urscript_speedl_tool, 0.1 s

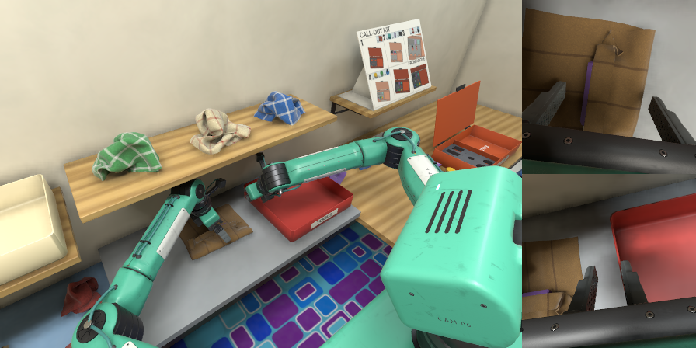R -31 680 759, -34 79 52, 83 0 55, 30. L -145 720 644, 29 94 19, 55 0 -84, 104. Base. Camera 1605, 0 61 79, 100 1 0

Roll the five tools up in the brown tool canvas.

speedl(in_tool([0.000, 0.000, 0.000, 0.00, 0.00, 0.00]), a=5) # right
rq_move(186) # right
speedl(in_tool([-0.001, 0.005, 0.018, 0.00, 0.00, 0.00]), a=5) # left
rq_move(32) # left
set_base([0.000, 0.000, 0.00])
